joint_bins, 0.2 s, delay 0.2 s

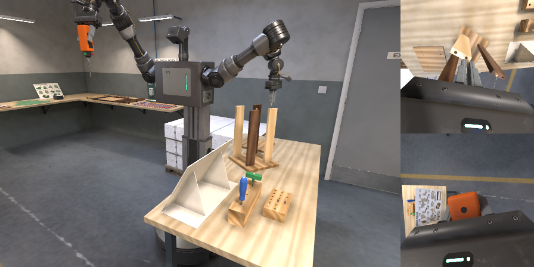R joints 148 6 -125 59 -74 48 128, 613 -142 736, 42 12 -90, 27 -96 0, 42. L joints 157 55 24 133 69 25 -52, -108 538 426, 0 0 -100, 95 -31 0, 6. Torso joints 880. Base. Camera 1263 842 636, -82 -48 -30, -51 86 1

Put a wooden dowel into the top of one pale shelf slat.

128 128 128 128 128 128 128 74 128 128 129 128 128 128 129 0 128 128 128 128
